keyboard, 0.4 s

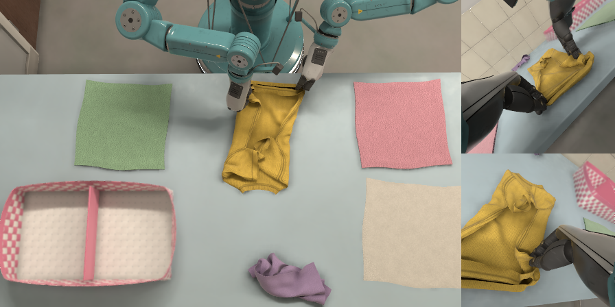R 37 1236 453, 21 94 27, -44 34 -83, 0, tips 15 40 125, 22 50 126, 4 48 125. L 198 1240 499, -16 97 -18, 20 21 96, 0, tips 16 -44 125, 23 -55 127, 5 -39 121. Base. Camera 2042, 0 97 23, 100 0 0

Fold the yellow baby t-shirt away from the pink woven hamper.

R> a3 r7 w2 k1 j1
